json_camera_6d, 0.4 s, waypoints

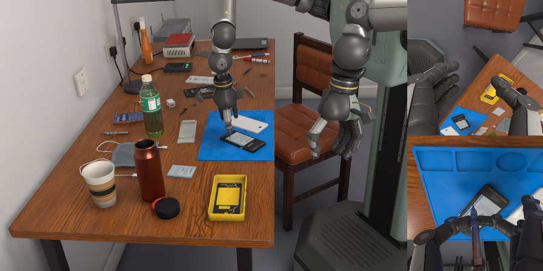R 86 -29 1460, 15 86 49, 4 -50 86, 5, tips 0 -13 129, 23 81 144, 0 10 131, -23 81 144. L 289 34 1012, -8 90 42, -91 10 -40, 52, tips 0 36 145, 23 -34 146, 0 -34 146, -23 -34 146. Base. Camera 770, -8 -87 -49
{"right": {"position": [0.086, -0.029, 1.460], "rotation": [-0.987, 0.113, 0.114, 0.042, -0.503, 0.863], "gripper": 0.005, "thumb": [0.000, -0.013, 0.129], "index": [0.023, 0.081, 0.144], "middle": [0.000, 0.010, 0.131], "ring": [-0.023, 0.081, 0.144]}, "left": {"position": [0.289, 0.034, 1.012], "rotation": [0.405, 0.419, -0.813, -0.911, 0.103, -0.400], "gripper": 0.052, "thumb": [0.000, 0.036, 0.145], "index": [0.023, -0.034, 0.146], "middle": [0.000, -0.034, 0.146], "ring": [-0.023, -0.034, 0.146]}, "base": [0.000, 0.000, 0.000]}

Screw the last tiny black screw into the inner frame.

{"right": {"position": [0.083, -0.029, 1.459], "rotation": [-0.595, 0.503, -0.627, -0.794, -0.247, 0.556], "gripper": 0.000, "thumb": [0.000, 0.008, 0.112], "index": [0.023, 0.082, 0.144], "middle": [0.000, -0.023, 0.098], "ring": [-0.023, 0.082, 0.144]}, "left": {"position": [0.289, 0.034, 1.012], "rotation": [0.405, 0.419, -0.813, -0.911, 0.103, -0.400], "gripper": 0.052, "thumb": [0.000, 0.036, 0.145], "index": [0.023, -0.034, 0.146], "middle": [0.000, -0.034, 0.147], "ring": [-0.023, -0.034, 0.147]}, "base": [0.000, 0.000, 0.000]}
